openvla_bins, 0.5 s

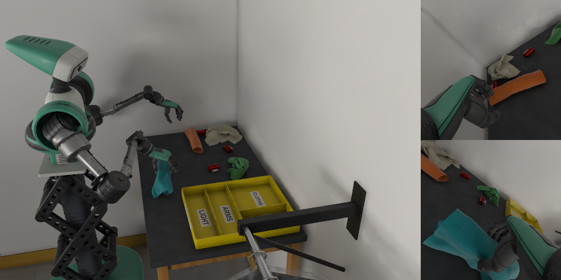R -204 138 1859, 13 86 49, 98 -20 8, 52, tips 16 1 124, 21 69 126, 4 68 126, -13 64 122, -28 90 109. L -196 -112 2207, 15 85 51, -90 33 -28, 36, tips 15 -21 124, 21 -72 125, 4 -72 125, -13 -72 122, -27 -75 109. Base. Camera 1069, -3 -88 -47

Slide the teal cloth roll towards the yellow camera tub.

140 153 76 130 131 121 100 128 128 128 128 128 128 128 128 128 128 128 128 128 128 128 128 128 128 128 128 128 95 128 128 128 128 128 128 128 128 128 128 128 128 128 128 128 128 128 128
